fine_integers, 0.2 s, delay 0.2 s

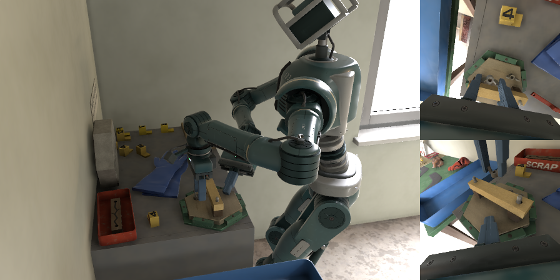R 248 310 39, 13 83 -55, 99 -15 1, 0. L 297 416 89, 0 0 -100, 55 -83 0, 37. Base. Camera -42 1309 716, 29 -85 -44, -95 -32 -1
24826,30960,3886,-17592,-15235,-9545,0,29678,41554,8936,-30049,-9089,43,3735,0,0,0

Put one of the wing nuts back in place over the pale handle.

24966,30893,3205,-17770,-15322,-9428,0,26282,42255,10996,-28982,-12041,20,0,-2,3,-1
